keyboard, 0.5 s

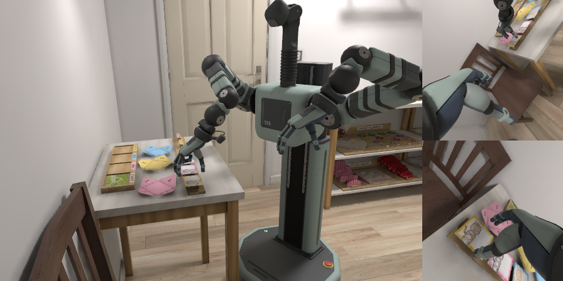R -80 411 933, 4 100 1, -98 4 -21, 69, tips 13 0 105, 20 80 105, 5 82 105, -8 34 55. L 223 274 754, 0 100 1, 100 0 4, 81, tips 13 10 103, 18 -89 104, 3 -89 105, -11 -90 102. Base. Camera 476, -1 31 95, 100 3 0

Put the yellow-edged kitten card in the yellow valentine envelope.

R> d4 f4 s4 k1 e1 j2 z3
